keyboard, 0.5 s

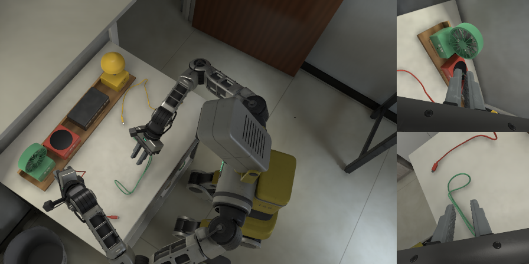R -67 1385 498, -41 78 -48, -63 14 76, 26. L -318 1279 390, -56 62 55, -14 -73 67, 7. Base. Camera 1516, 11 91 41, 99 -12 0

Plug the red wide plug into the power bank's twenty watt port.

R> a37 r47 w49 k15 e12 j1 L> d9 f40 w74 k1 e8 j4 x7
